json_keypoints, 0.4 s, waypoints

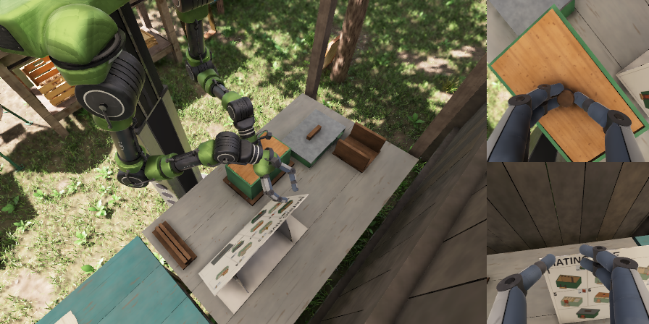R 494 -193 323, 71 -41 -57, -50 -87 0, 36, tips 0 -27 146, 12 26 146, -12 26 147. L 336 30 150, 22 16 -96, 32 -94 -8, 14, tips 0 15 144, 12 -14 146, -12 -17 145. Base. Camera 521 -575 1090, -21 50 -84, 95 29 -6
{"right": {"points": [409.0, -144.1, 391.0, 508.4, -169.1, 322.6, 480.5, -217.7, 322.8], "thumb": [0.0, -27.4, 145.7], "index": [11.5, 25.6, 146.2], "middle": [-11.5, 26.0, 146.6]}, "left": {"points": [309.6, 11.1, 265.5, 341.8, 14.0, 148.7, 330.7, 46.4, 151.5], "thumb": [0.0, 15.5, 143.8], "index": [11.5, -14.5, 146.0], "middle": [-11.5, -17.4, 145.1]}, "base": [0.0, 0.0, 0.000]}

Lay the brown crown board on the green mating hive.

{"right": {"points": [408.9, -144.2, 391.0, 508.3, -169.1, 322.5, 480.4, -217.9, 322.8], "thumb": [0.0, -27.5, 145.7], "index": [11.5, 24.9, 146.1], "middle": [-11.5, 25.9, 146.6]}, "left": {"points": [309.2, 11.3, 261.6, 339.1, 21.0, 145.4, 332.6, 40.0, 147.0], "thumb": [0.0, -5.0, 134.3], "index": [11.5, 7.7, 135.6], "middle": [-11.5, -1.6, 139.2]}}
